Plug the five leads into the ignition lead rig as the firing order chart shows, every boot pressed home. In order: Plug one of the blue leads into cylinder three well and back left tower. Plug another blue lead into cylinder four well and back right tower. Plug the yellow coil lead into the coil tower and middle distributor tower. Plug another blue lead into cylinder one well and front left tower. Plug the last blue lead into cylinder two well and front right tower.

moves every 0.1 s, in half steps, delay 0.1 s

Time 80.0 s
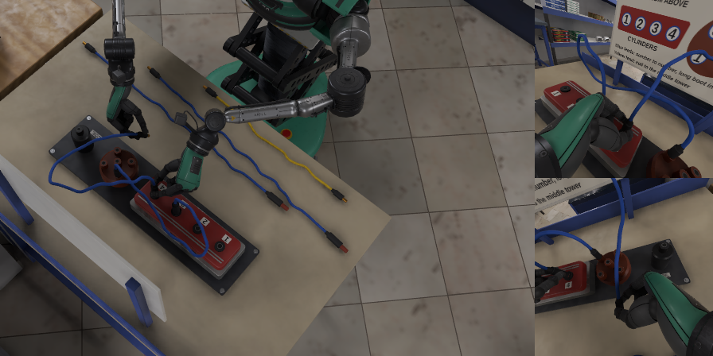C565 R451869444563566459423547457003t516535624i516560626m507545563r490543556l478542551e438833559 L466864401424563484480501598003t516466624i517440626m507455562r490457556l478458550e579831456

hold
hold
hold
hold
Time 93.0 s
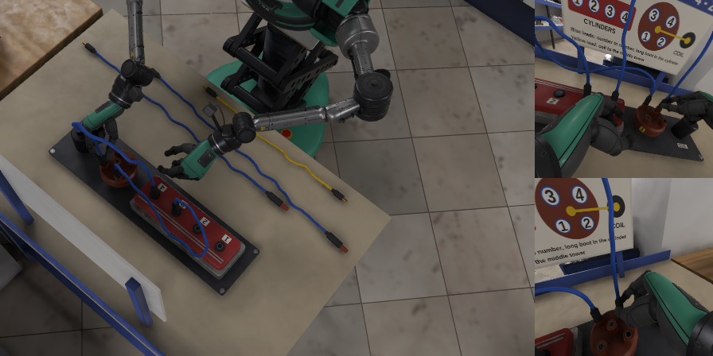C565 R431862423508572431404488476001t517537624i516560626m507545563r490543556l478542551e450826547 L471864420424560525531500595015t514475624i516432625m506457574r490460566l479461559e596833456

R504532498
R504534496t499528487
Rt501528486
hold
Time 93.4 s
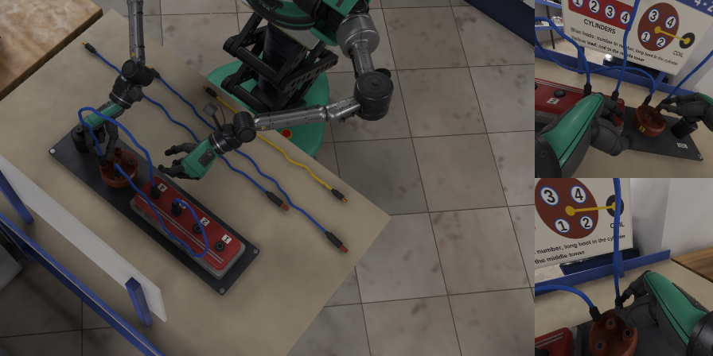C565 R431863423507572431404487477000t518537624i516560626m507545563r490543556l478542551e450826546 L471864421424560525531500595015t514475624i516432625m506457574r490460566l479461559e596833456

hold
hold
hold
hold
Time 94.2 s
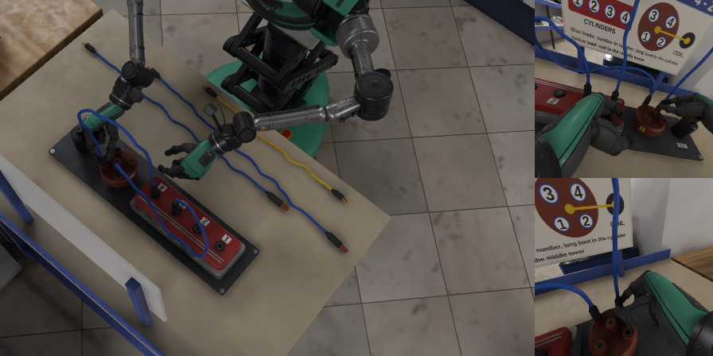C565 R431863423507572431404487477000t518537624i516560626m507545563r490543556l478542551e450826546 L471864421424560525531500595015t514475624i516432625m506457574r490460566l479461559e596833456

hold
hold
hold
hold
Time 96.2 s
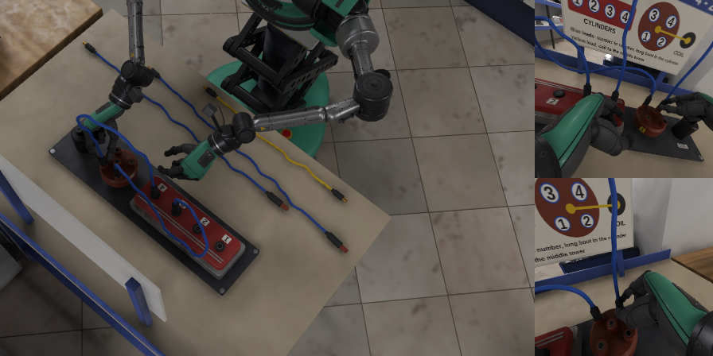C565 R431863423508573432404488476004t516535624i515563626m507545563r490543556l478542551e451825546 L471864420424560525531500595015t514475624i516432625m506457574r490460566l479461559e596833456

Rt500497500i500501500
Rt500492501i500506500m500499504r500499504l500499503
Rt499493501i499506499
Ri499503499m499499508r500498507l501498506
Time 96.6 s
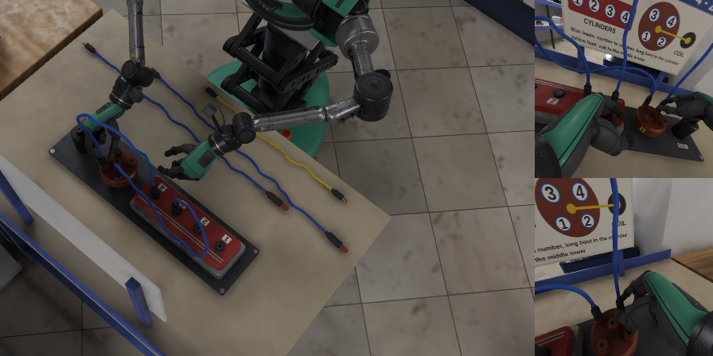C565 R431862423508573432404488476013t516528624i515568626m507544566r490542559l478541553e451825546 L471864420424560525531500595015t514475624i516432625m506457574r490460566l479461559e596833456

Rt499498500m499500506
R499490512502500500500t499496500i500501500m500500503r500501503l500500503 L502500500t500502500i499498500
R499470532m500500502r500500502l500500502 L506500501498502498500
R508460547506498502500m500500502l500500502e483460541 L520498500495502492500e504498500
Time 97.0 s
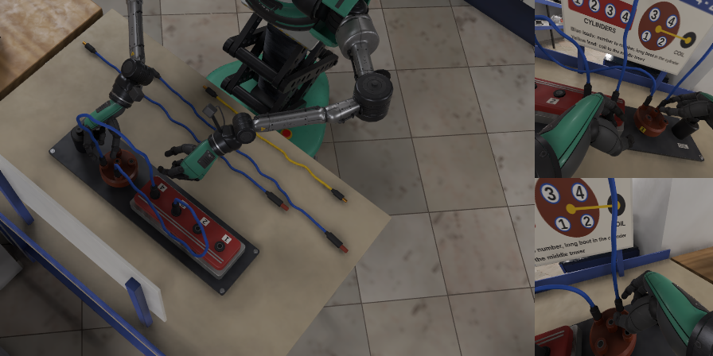C565 R431860425508573433404488476018t515524624i515570625m506543571r490541564l478540558e449823549 L471865420425561525532500595018t514476624i515430625m506456574r490460566l479461559e596833456

R522470550513496507500t500499500m500500502 L538498499491502485500e526486506
R534486547521492510500m500501502r500499501 L560498497488504481500t501500500e541482509
R546506544527490512500 L575504494484506473500
R551508540529490514500 L581502493483508468500
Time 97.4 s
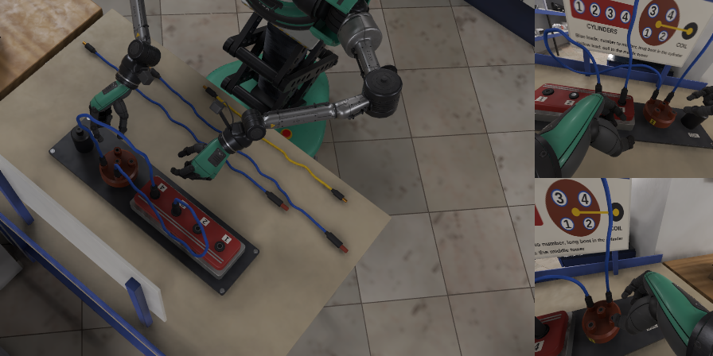C565 R437857436506582443406485470019t515523624i515571625m506544574r490540565l478539559e447816556 L483865419435573521534503594018t515477624i515430625m506456574r490460566l479461559e604831458

R555510541531490515500e516468503 L585502495483508468500
R555512541531490515500 L587502495481506468500
R557512541531490515500 L587502495481506466500
R555514541531490515500 L585504495481508466500
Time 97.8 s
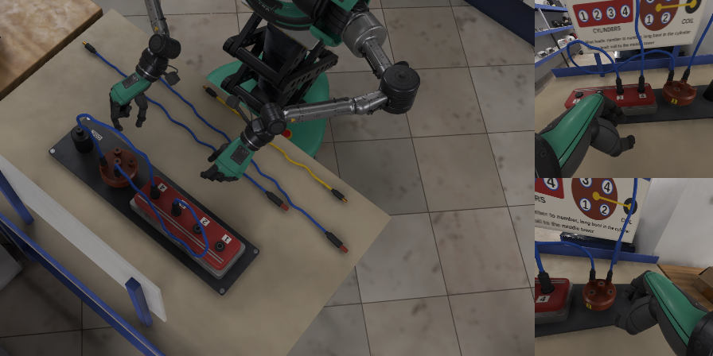C565 R449860446499592462410482460019t515523624i515571625m506544574r490540566l479539559e450810556 L502867418455588513540507591018t515477624i515430625m506456574r490460566l479461559e615830461

R553512539531490515500 L583502495481508466500
R555512539531490515500e527476490 L585502495483506466500
R555512541531490515500e529476490 L585502495483506466500
R555512541531490515500e527480488 L585504495481508466500e539508519
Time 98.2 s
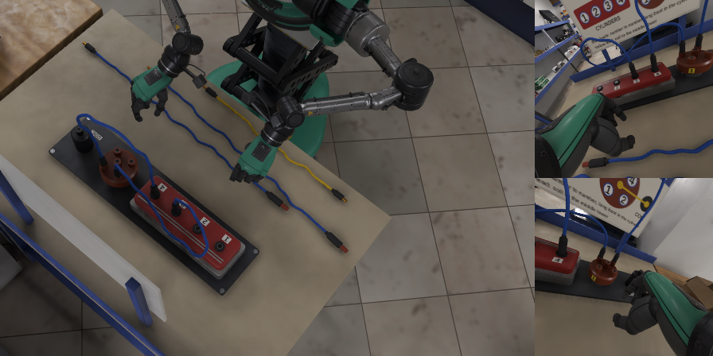C565 R460863455490598483416482449019t515523624i515571625m506544574r490540566l479539559e455806555 L521868417478597503546508588018t515477624i515430625m506456574r490460566l479461559e623832465

R555512541529490514500e527484486 L585504495481508466500e538510521
R555514541529490514500e531484485 L585504495481506466500e539516519
R555516541531490515500 L585508495481506466500e536524521
R555512539531490515500 L585506495481506468500
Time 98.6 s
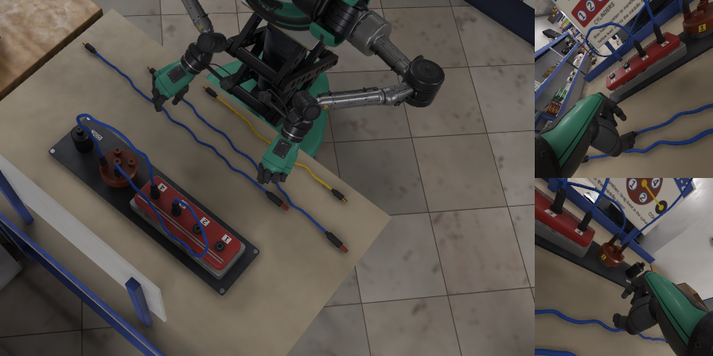C565 R471866465479598503422485440019t515523624i515571625m506544574r490540566l479539559e461802552 L540869416502599489553508585018t515477624i515430625m506456574r490460566l479461559e632836470

R555514539529490514500 L585506495483506468500
R555514541529492514500 L585506495483506466500
R555514541531492515500 L585506495481506466500
R555516541531490515500 L585506495481506466500
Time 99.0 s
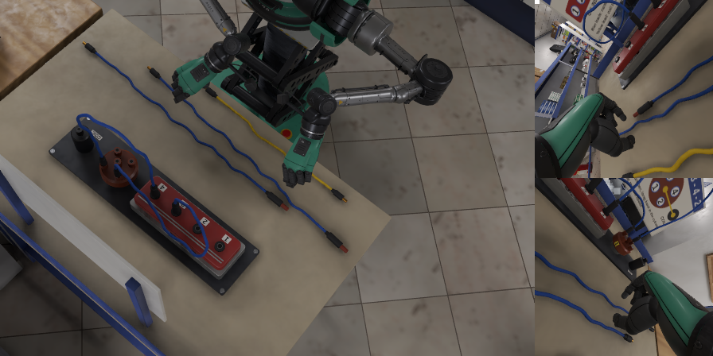C565 R482869474467592521428490432019t515523624i515571625m506544574r490540566l479539559e469801547 L559871415524594476558506581018t515477624i515430625m506456574r490460566l479461559e639843476

R555516541529490514500e523518470 L585508495483506466500
R553516541529490514500e513536463 L583508497483506468500
R549516538527492514500e511544461 L576508498482506470500
R542512532523494512500e511540467 L562506497486504475500
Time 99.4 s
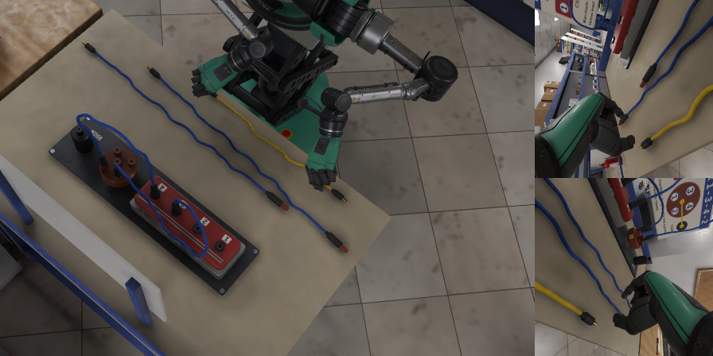C565 R493872484455582536434497425019t515523624i515571625m506544574r490540566l479539559e472807541 L577872414543582463563502577018t515477624i515430625m506456574r490460566l479461559e647852485

R530508521515494507500e508530477 L544504498491502483500
R515504511510496505500e505518486 L526502498495502490500
R505502506 L510500501
hold
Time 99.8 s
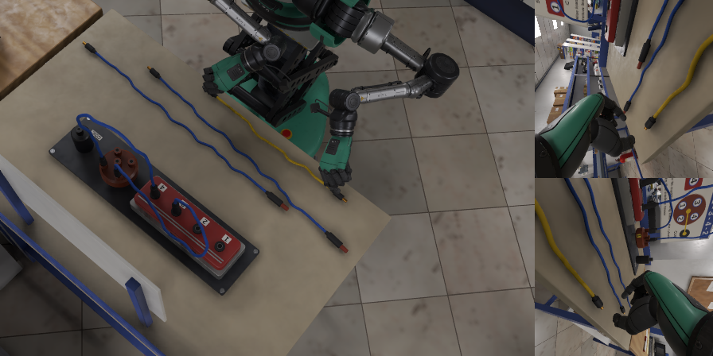C565 R497873487450576541436500423019t515523624i515571625m506544574r490540566l479539559e474811537 L584873414549577458565500576018t515477624i515430625m506456574r490460566l479461559e649855489

hold
hold
hold
R500526500t500502500i500499500e491530487 L498528500t500498500i500501500
R502550500t501508499i501492499m500500499r500500499l500500499e482558478 L496554500500502500500t500492499i501507499m500500499r500500499l500500499e507512513
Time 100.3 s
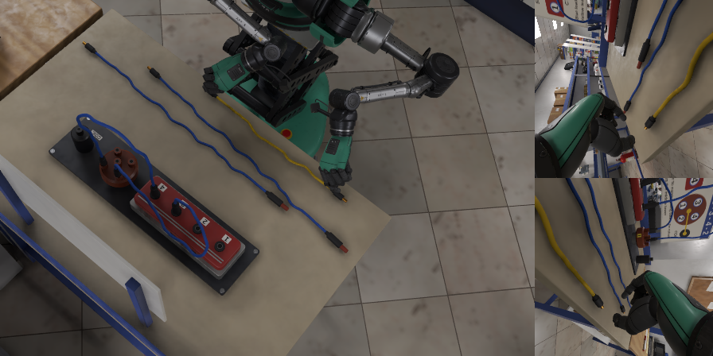C565 R497875487451576541436500423019t515524624i515571625m506544574r490540566l479539559e473813536 L584875414549576458565500576018t515476624i515430625m506456574r490460566l479461559e649855489

R502556498500500498500t500502500i500498500m500499500r500500501l500499500e482564478 L496560502t500498500i500501500m501500500r500500501l501500500e505516512
R502546498t501508498i501492498m500500499r500500499l500500499e487554485 L498548502500502500500t500493499i500507499m500500499r500500499l500500499
R500536500t500497500i500502500m500500501r500500501l501500501e493538489 L500538502t500503501i500498501m500500501r500500501l500500501
R500526502e497524494 L500528502
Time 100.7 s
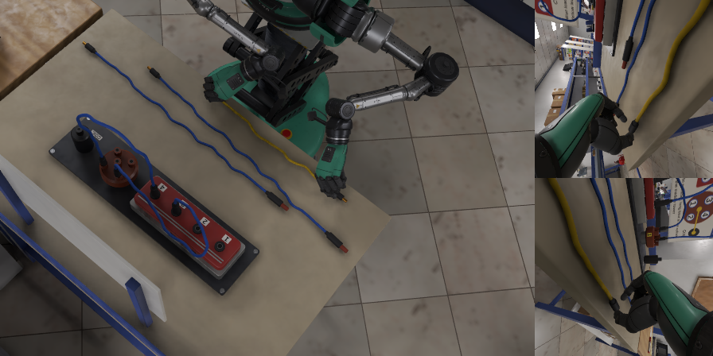C565 R497885487451577542435501424009t516530623i516564624m506544573r490540565l479539559e470825533 L583886414549576458566500575010t515470624i515435625m506457573r490460565l479461559e650857491

R500518502i499504501l500500501 L500518500
R502510500 L500510500t500502500
R502508500 Li499500500
Rt501502500i501498500
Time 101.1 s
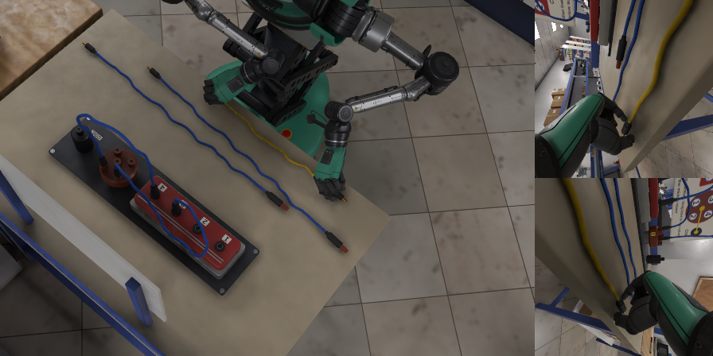C565 R497887487451577541435500424015t514526624i515568625m507544574r490540566l479539560e470826532 L583888414549576457566500575015t514474624i515431626m506457574r490460566l479461560e650857492

Rt501507499i501494499m500500497r500500498l500500498
Rt502508499i502492499r500500497l501500497 Lt501501500
Ri501493499m500500497
R500506502t501501500i501495499m500500497r500500497l501501497 Li501500499
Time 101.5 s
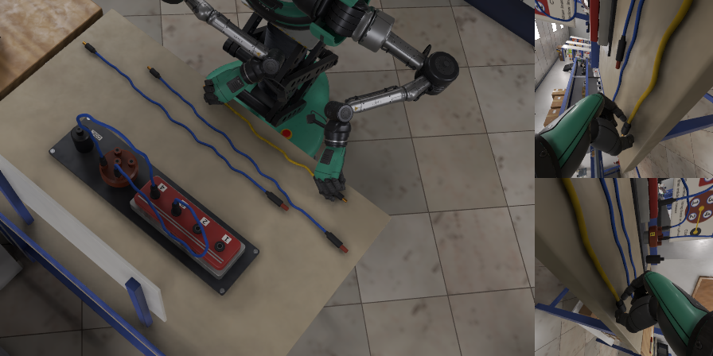C565 R497887487451577541435500424008t515532623i515567625m507544571r491540564l479539557e470826532 L583888414549576457566500575015t514475624i515432626m506457574r490460566l479461560e650857492

R502504502t501503499i501492498m500500497r500500497 Lt501497500i500504500
Rt502512496i503483495m500500497l500500498 Lt501495500i500505500
Rt503522492i505475491m500500497r500501498l500500498
Rt503523491i505475490m500500497r500501497l500500498 Lt501495500i501508500
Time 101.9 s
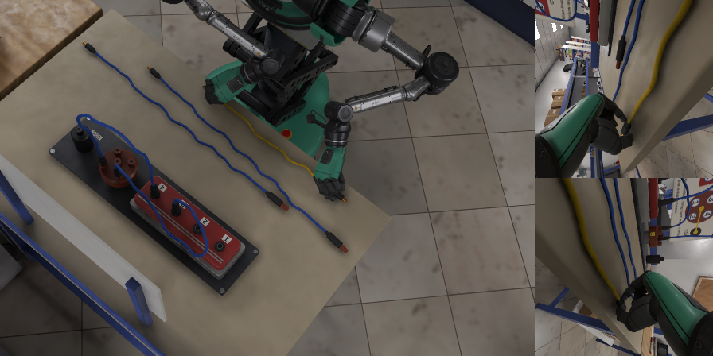C565 R497887487451577541435500424002t515536622i517562624m507544567r491540560l479540554e470826532 L583888414549576457566500575011t514471624i515433626m506457574r490460566l479461560e650857492

Ri504475489m500500497l500501498 Lt501496500
Rt503523490r499501498l500501498 Lt500495500i501509499
Ri505475489m500501498r499501498 Lt500496500i501511499
R500504500l500501499 Lt500496500
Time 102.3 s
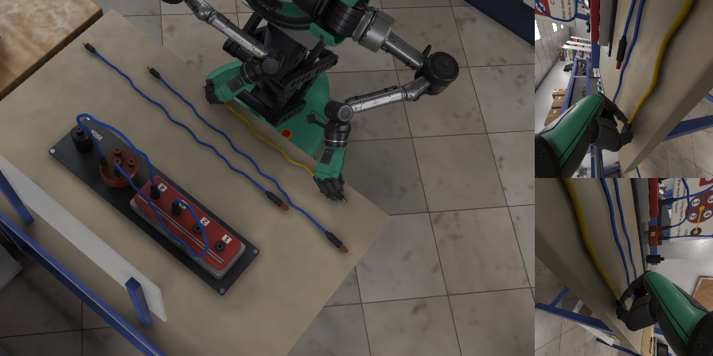C565 R497887487451577541435500424001t515537622i516561624m507544564r490541557l479541552e470826532 L583888414548576457566501575004t515467625i515438627m506457574r490460566l479461560e650857492

Lt501495498i502510497r500500499l500500499
Rr500501499 Lt502483493i504521491m500500497r500500497l500500498
Lt503473488i506531485l501500497
L502506500t504470487i507532484m500500497r500500497
